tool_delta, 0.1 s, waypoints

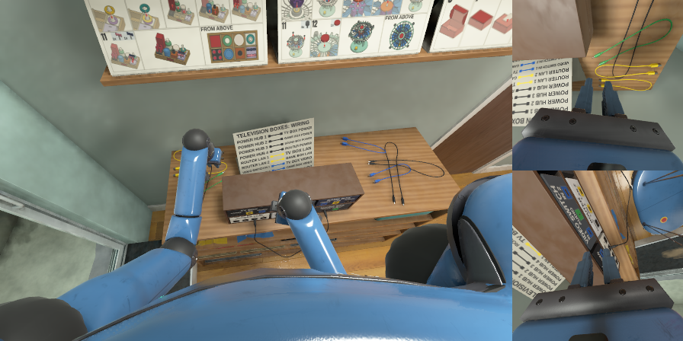R 86 691 260, -5 96 29, -18 27 -94, 22. L -169 688 458, 3 96 28, -99 -1 13, 21. Base. Camera 919, 0 85 53, 100 0 0

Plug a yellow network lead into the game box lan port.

R499499501500500500500 L501501500 B499499458
